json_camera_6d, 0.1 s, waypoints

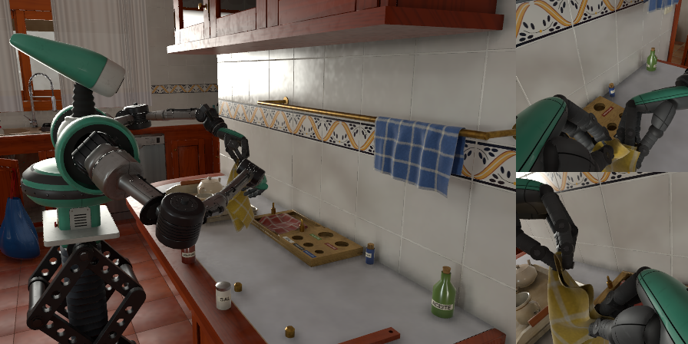R -53 48 1410, -51 46 73, 69 -29 66, 0, tips 17 46 125, 23 56 127, 6 52 126, -13 47 122, -28 49 109. L -71 -34 1446, 6 95 -32, -99 10 10, 0, tips 19 -50 120, 22 -61 127, 4 -50 122, -13 -50 122, -27 -52 109. Base. Camera 591, -1 -97 -23
{"right": {"position": [-0.053, 0.048, 1.410], "rotation": [-0.514, -0.840, 0.175, 0.693, -0.286, 0.662], "gripper": 0.000, "thumb": [0.017, 0.046, 0.125], "index": [0.023, 0.056, 0.127], "middle": [0.006, 0.052, 0.126], "ring": [-0.013, 0.047, 0.122], "little": [-0.028, 0.049, 0.109]}, "left": {"position": [-0.071, -0.034, 1.446], "rotation": [-0.125, -0.308, -0.943, -0.990, 0.095, 0.100], "gripper": 0.000, "thumb": [0.019, -0.050, 0.120], "index": [0.022, -0.061, 0.127], "middle": [0.004, -0.050, 0.122], "ring": [-0.013, -0.050, 0.122], "little": [-0.027, -0.052, 0.109]}, "base": [0.000, 0.000, 0.000]}

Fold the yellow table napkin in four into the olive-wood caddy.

{"right": {"position": [-0.047, 0.016, 1.410], "rotation": [-0.608, -0.721, 0.334, 0.725, -0.332, 0.603], "gripper": 0.000, "thumb": [0.021, 0.086, 0.101], "index": [0.019, 0.029, 0.114], "middle": [0.005, 0.039, 0.119], "ring": [-0.013, 0.048, 0.122], "little": [-0.028, 0.049, 0.109]}, "left": {"position": [-0.072, -0.054, 1.459], "rotation": [-0.061, -0.355, -0.933, -0.981, 0.195, -0.010], "gripper": 0.001, "thumb": [0.020, -0.075, 0.105], "index": [0.020, -0.035, 0.115], "middle": [0.004, -0.046, 0.120], "ring": [-0.013, -0.050, 0.122], "little": [-0.027, -0.052, 0.109]}, "base": [0.000, 0.000, 0.000]}
